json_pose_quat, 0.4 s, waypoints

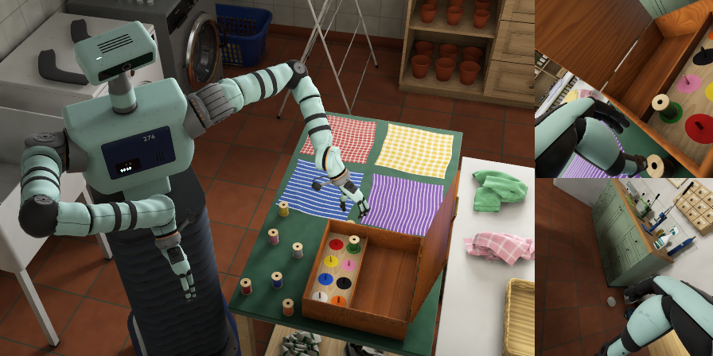R 404 4 270, 0 0 -100, 100 0 0, 81, tips 13 -10 103, 18 89 104, 3 90 105. L 254 578 122, 0 0 -100, -81 -59 1, 44, tips 13 -11 105, 18 -67 106, 4 -68 105. Base. Camera 1386 -110 1550, -68 25 -69, 39 92 -5
{"right": {"position": [0.404, 0.004, 0.270], "rotation": [0.000, -0.707, -0.708, 0.001], "gripper": 0.081, "thumb": [0.013, -0.010, 0.103], "index": [0.018, 0.089, 0.104], "middle": [0.003, 0.090, 0.105]}, "left": {"position": [0.254, 0.578, 0.122], "rotation": [0.002, 0.892, -0.453, -0.001], "gripper": 0.044, "thumb": [0.013, -0.011, 0.105], "index": [0.018, -0.067, 0.106], "middle": [0.004, -0.068, 0.105]}, "base": [0.000, 0.000, 0.000]}

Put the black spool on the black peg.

{"left": {"position": [0.242, 0.583, 0.111], "rotation": [0.001, 0.921, -0.390, -0.003], "index": [0.018, -0.066, 0.106], "middle": [0.004, -0.067, 0.105]}}
